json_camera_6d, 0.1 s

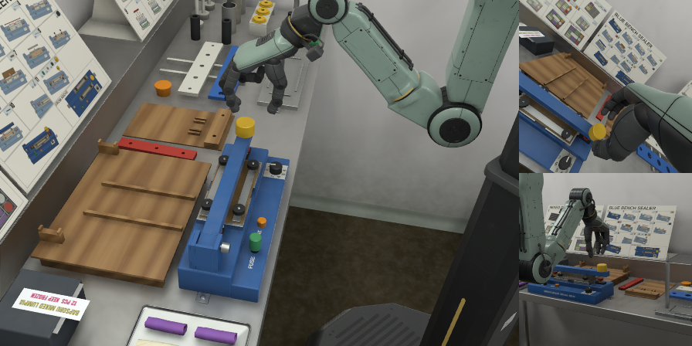R -12 -141 1171, -5 76 65, -99 -13 8, 55, tips 19 19 148, 30 93 150, 8 93 149, -14 48 79. Base. Camera 855, 4 -76 -65
{"arm": {"position": [-0.012, -0.141, 1.171], "rotation": [-0.144, 0.639, -0.755, -0.988, -0.132, 0.077], "gripper": 0.055, "thumb": [0.019, 0.019, 0.148], "index": [0.030, 0.093, 0.150], "middle": [0.008, 0.093, 0.149], "ring": [-0.014, 0.048, 0.079]}, "base": [0.000, 0.000, 0.000]}

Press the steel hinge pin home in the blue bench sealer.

{"arm": {"position": [-0.001, -0.145, 1.145], "rotation": [-0.109, 0.637, -0.763, -0.993, -0.103, 0.056], "gripper": 0.055, "thumb": [0.019, 0.018, 0.148], "index": [0.030, 0.093, 0.150], "middle": [0.008, 0.093, 0.149], "ring": [-0.014, 0.048, 0.079]}, "base": [0.000, 0.000, 0.000]}
